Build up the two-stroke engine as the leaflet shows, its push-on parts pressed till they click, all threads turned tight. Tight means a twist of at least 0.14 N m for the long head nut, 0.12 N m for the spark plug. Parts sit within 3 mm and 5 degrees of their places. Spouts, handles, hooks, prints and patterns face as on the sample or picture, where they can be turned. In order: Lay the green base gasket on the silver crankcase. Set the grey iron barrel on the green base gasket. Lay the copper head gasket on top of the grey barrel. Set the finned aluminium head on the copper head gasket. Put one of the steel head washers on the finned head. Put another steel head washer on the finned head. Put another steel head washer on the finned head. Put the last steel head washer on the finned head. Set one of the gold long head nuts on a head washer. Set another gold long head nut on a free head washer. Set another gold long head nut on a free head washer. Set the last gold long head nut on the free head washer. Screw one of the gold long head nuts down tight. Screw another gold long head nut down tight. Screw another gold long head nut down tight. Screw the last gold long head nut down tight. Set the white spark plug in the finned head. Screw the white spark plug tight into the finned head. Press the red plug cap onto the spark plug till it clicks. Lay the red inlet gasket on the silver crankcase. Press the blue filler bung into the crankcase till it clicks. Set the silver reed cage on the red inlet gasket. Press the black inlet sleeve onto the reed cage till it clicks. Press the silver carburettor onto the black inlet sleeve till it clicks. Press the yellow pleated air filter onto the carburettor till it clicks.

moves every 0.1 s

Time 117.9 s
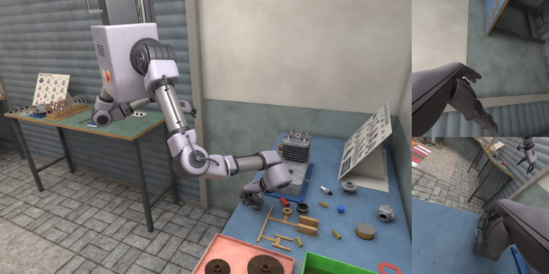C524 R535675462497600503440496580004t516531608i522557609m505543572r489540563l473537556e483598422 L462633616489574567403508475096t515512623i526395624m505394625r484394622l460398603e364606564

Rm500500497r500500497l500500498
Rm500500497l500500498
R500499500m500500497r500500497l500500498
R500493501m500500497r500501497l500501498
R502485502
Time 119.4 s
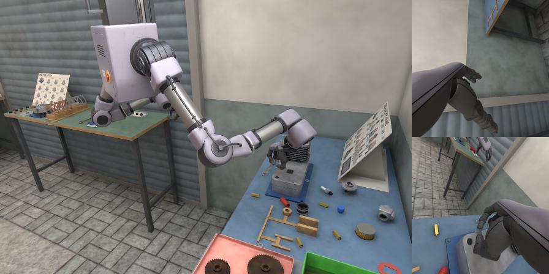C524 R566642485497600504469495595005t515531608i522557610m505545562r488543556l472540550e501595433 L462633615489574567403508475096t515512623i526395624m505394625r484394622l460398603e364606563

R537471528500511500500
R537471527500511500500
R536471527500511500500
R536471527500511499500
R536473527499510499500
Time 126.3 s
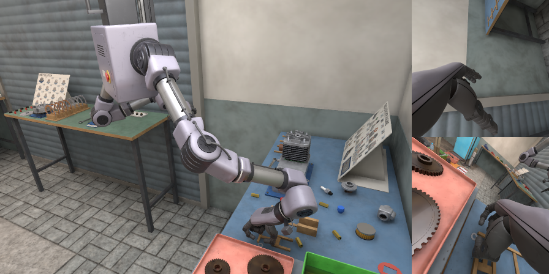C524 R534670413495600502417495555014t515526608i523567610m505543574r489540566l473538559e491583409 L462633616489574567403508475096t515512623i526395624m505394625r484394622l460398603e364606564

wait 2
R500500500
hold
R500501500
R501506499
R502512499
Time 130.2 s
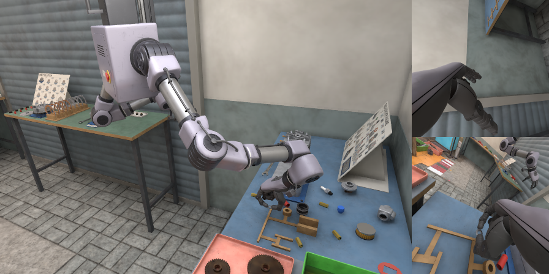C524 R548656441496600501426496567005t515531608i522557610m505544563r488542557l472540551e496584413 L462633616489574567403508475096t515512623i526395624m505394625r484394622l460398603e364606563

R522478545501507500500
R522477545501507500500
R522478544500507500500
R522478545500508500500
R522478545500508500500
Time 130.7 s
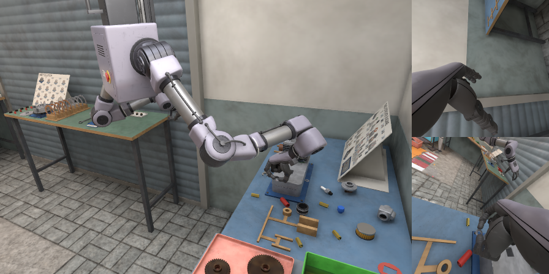C524 R560644466497600502436496577005t515531608i522557610m505544563r488542557l472540551e504590427 L462633616489574567403508475096t515512623i526395624m505394625r484394622l460398603e364606563

R521478544500507500500
R522478545501507500500
R522478545500507500500
R522478544500508500500
R522477545500508500500
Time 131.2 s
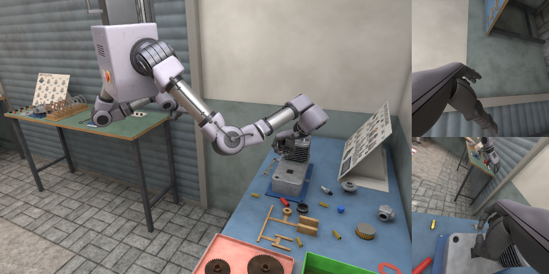C524 R572632490496600503448496585005t515531608i522557610m505544563r488542557l472540551e513593448 L462633616489574567403508475096t515512623i526395624m505394625r484394622l460398603e364606563

R522477545500507500500
R522478545500507500500
R522480544500507499500
R522481546500508499500
R522487545500508500500
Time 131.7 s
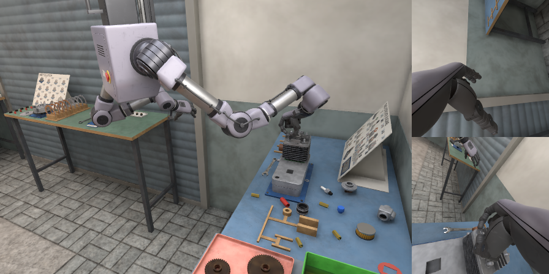C524 R584620514497600503460496592005t515531608i522557610m505544563r488542557l472540551e523587472 L462633616489574567403508475096t515512623i526395624m505394625r484394622l460398603e364606563

R521494544500507500500
R518501539500506499500
R516507533500505499500
R511513523500504499500
R507515514500503499500
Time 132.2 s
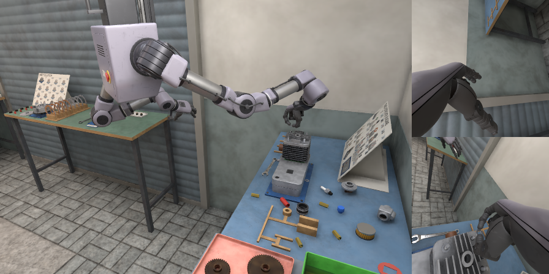C524 R593621534496600503470496595005t515531608i522557610m505544563r488542557l472540551e528576489 L463633616489574567403508475096t515512623i526395624m505394625r484394622l460398603e364606563

R503511505
hold
hold
hold
hold
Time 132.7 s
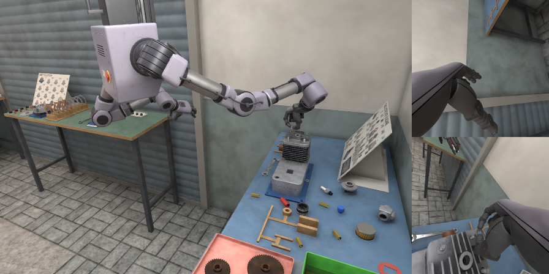C524 R594624535497600503471496596005t515531608i522557610m505544563r488542557l472540551e528576491 L462633616489574567403508475096t515512623i526395624m505394625r484394622l460398603e364606564

R500502500
R500504500499500499500
R500505500498500498500
R499505500498500498500
R499505500498500499500
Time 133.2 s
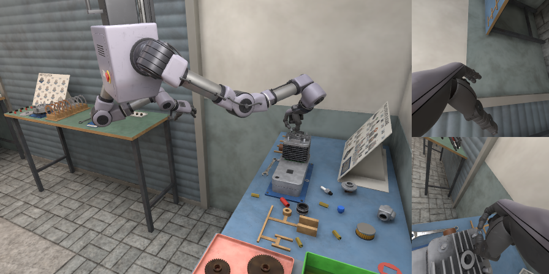C524 R594626535500600501471499596005t515531608i522557610m505544563r488542557l472540551e527577491 L462633616489574567403508475096t515512623i526395624m505394625r484394622l460398603e364606564

R500506500
R500506500
R500505500
R500504500
hold
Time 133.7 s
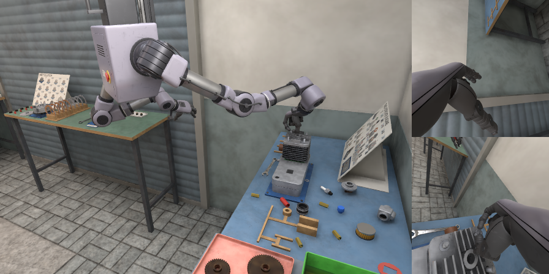C524 R594629535500600500471500596005t515531608i522557610m505544563r488542557l472540551e527576492 L462633616489574567403508475096t515512623i526395624m505394625r484394622l460398603e364606564

hold
Rt501505498i500496498r500501499
R500500500t500502500i500499500r500500499
Rt500499500i500501500r500499500
Rr500499501
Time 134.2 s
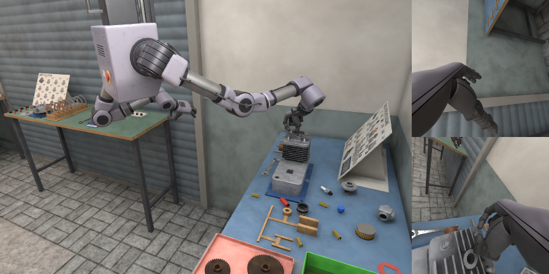C524 R594629535500600500471500596005t515531608i522557610m505544563r488542556l472540551e527577492 L462633616489574567403508475096t515512623i526395624m505394625r484394622l460398603e364606564

Rt500498500i500501500r500500501
Rt500498500i500502500
Rt500495500i500504500
Rt500494500i501504500
Rt499494500
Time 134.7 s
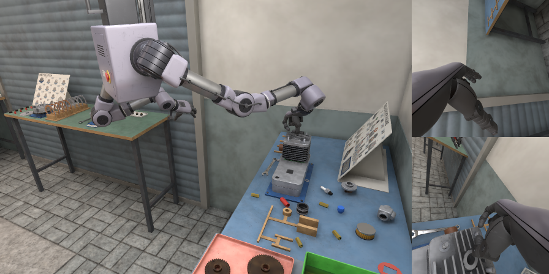C524 R593629535499600500471500596011t516527607i522561610m505544563r488542557l472540551e527576492 L462633616489574567403508475096t515512623i526395624m505394625r484394622l460398603e364606564

Rt499495501
hold
Rt499496501
hold
R500498498t499493501i500505500m500499503r500499502l500499502
R500488497500501500500t499489501i501509500m500500506r500499505l500499504
R499478493499503501500t500485501i501511500m500499507r500499505l501498505
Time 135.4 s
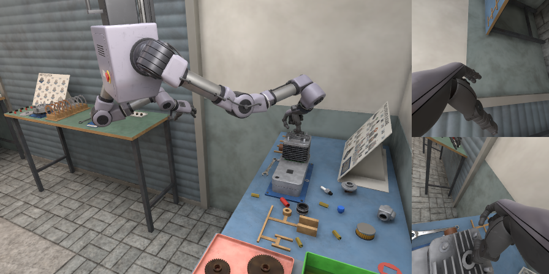C524 R593625534500600500472500596024t515518608i523568610m505544567r488541560l473539554e527577491 L463633616489574567403508475096t515512623i526395624m505394625r484394622l460398603e364606564

R494478484498507503500t500491503i501511500m500500506r500499506l500499505
R489483475497511506500t500493508i501511505m500500505l500499504
R486486468496514507500t500493512i501511510r500499503
R486486466496516507500t500492512i501511513m500500502r500500502
R487487467496516507500t501492508i501510510m500500501l500500501
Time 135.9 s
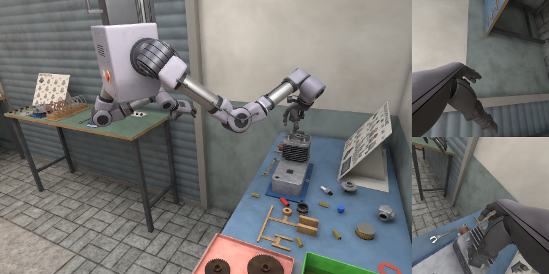C524 R587616519489599495496505600047t515504622i524587622m505544574r489540566l473538559e522587478 L462633616489574567403508475096t515512623i526395624m505394625r484394622l460398603e364606564

R487488469496514507500t501491504i501510506
R489489473496513507500t500490501i501510502
R491491477497511506500t500492500i501508500
R495495487t500495500
Rt500498500i500502500
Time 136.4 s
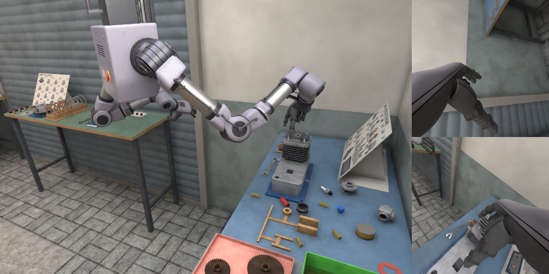C524 R582611508479598493513510599066t515491624i525600625m505544574r489540566l473538559e520590464 L462633615489574567403508475096t515512623i526395624m505394625r484394622l460398603e364606564

R500500500
hold
B501500500
B507496500
B519489500
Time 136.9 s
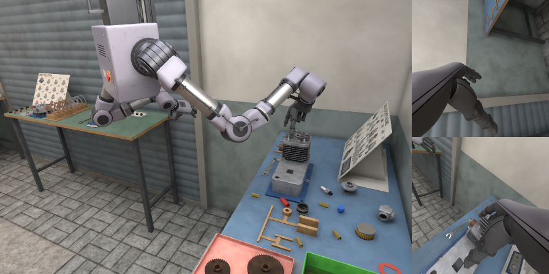C524 R582612508479598493513510599066t515492624i525601626m505544574r489540566l473538559e521590464 L463633616489574567403508475096t515512623i526395624m505394625r484394622l460398603e365606564

B533482500
B543476500
B548473500
B549473500
B544476500
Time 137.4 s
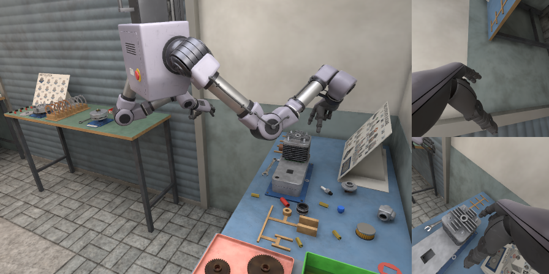C524 R612611508479598493513510599066t515492624i525601626m505544574r489540566l473538559e547590464 L492633616489574567403508475096t515512623i526395624m505394625r484394622l460398603e391606564

B536480500
B524486500
B510494500
hold
hold
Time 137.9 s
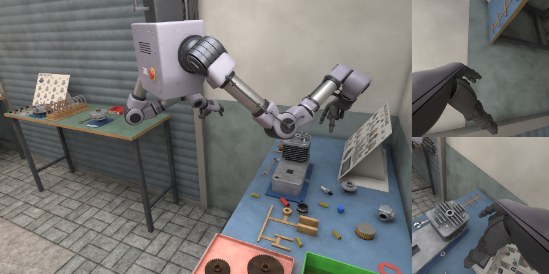C524 R621611508479598493513510599066t515492624i525601626m505544574r489540566l473538559e560590464 L502633616489574567403508475096t515512623i526395624m505394625r484394622l460398603e404606564

hold
hold
hold
hold
hold
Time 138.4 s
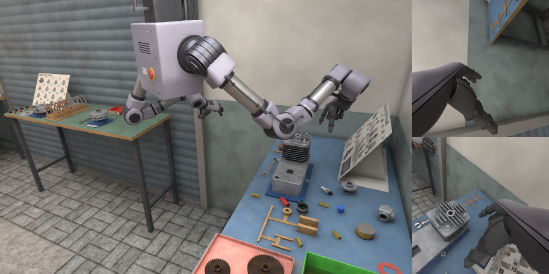C524 R621611508479598493513510599066t515492624i525601626m505544574r489540566l473538559e559590464 L502633616489574567403508475096t515512623i526395624m505394625r484394622l460398603e403606564

hold
R492507489498505502500
R483514478497510504500
R476520469496513506500
R475523466495514507500
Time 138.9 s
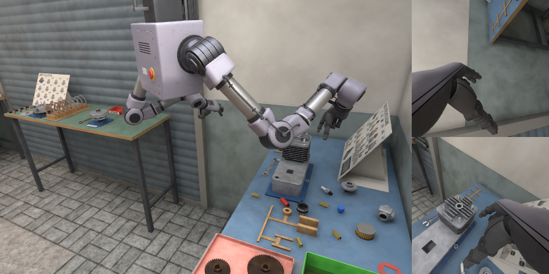C524 R613618498472596492527516595066t515492624i525601626m505544574r489540566l473538559e553594453 L502633616489574567403508475096t515512623i526395624m505394625r484394622l460398603e403606564

R477530469496513506500
R480537474497511505500
R485545481497508504500
R490550488498506503500
R493548491499505502500
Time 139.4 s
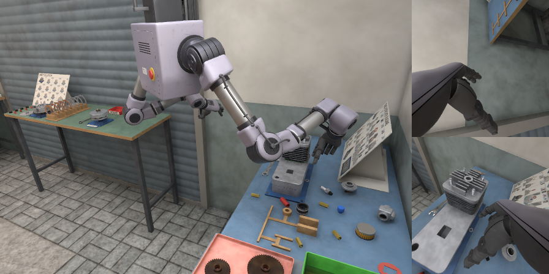C524 R605641487462592492541524588066t515492624i525601626m505544574r489540566l473538559e541598439 L502633616489574567403508475096t515512623i526395624m505394625r484394622l460398603e403606564

R493546490499504501500
R494541493499502501500
R497537497499501500500
R498530501
R498523501
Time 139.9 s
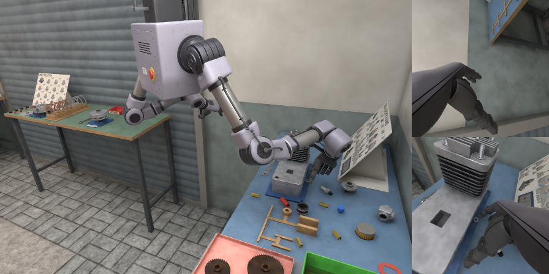C524 R602660485461592492543526586066t515492624i525601626m505544574r489540566l473538559e536603443 L502633616489574567403508475096t515512623i526395624m505394625r484394622l460398603e403606564

R498513501
hold
R500500500
hold
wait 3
R499502501
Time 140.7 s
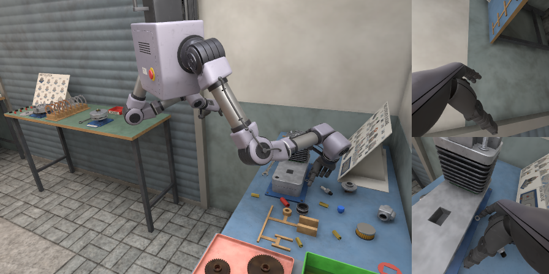C524 R602662485462592492543526586066t515492624i525601626m505544574r489540566l473538559e535603445 L502633616489574567403508475096t515512623i526395624m505394625r484394622l460398603e403606564

R498504501
R498505502500501500500
R498505502
R498505501
R498505500
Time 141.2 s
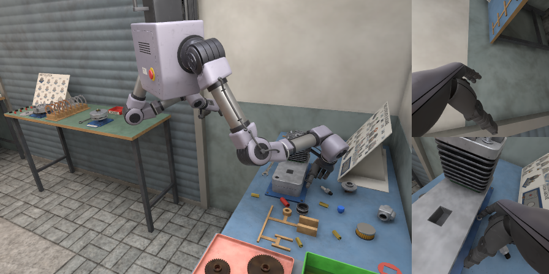C524 R601665485461592492544526586066t515492624i525601626m505544574r489540566l473538559e534604446 L502633616489574567403508475096t515512623i526395624m505394625r484394622l460398603e403606564

R499504500
R500503500
R500503500
R500504500
R500500500
